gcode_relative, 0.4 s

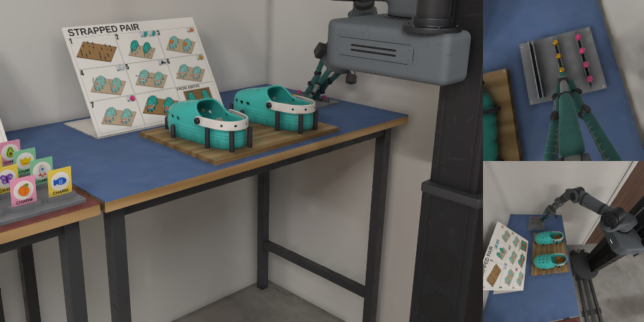R 647 -352 38, 61 0 -80, 40 -87 30, 17. Base. Camera -588 1031 449, 71 -63 -32, -66 -75 0

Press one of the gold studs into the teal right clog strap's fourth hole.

G91 G1 X-0.8 Y1.9 Z58.5 A-5.7 B-1.8 C11.4 S9.8
